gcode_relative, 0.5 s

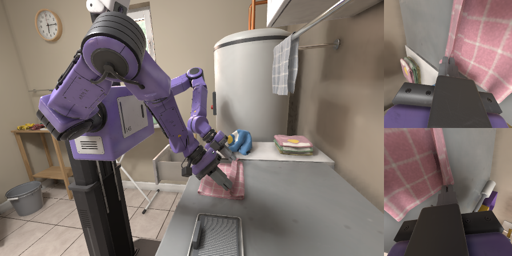R 494 -119 895, 71 -7 -71, 70 -7 71, 2. L 513 86 895, 70 -6 -71, -71 6 -71, 3. Base. Camera 508 -629 1222, -22 94 -25, 98 21 -6

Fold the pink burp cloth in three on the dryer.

T1 G91 G1 X-39.3 Y7.4 Z-6.5 A0.0 B0.0 C0.0 S0.0
T2 G91 G1 X-39.4 Y7.5 Z-7.1 A0.0 B0.0 C0.0 S0.0
